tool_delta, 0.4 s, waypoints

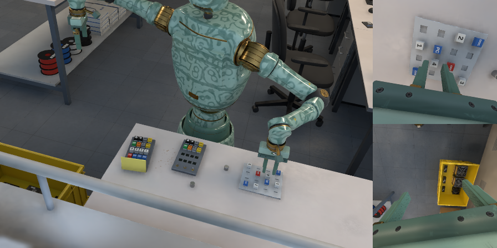R -417 763 1439, 0 100 0, 1 0 -100, 110. L 399 1020 941, 3 100 -9, -96 5 28, 27. Base. Camera 1817, 4 65 76, 100 -7 0

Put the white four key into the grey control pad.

R500500500 L496498530500501500500 B500500500
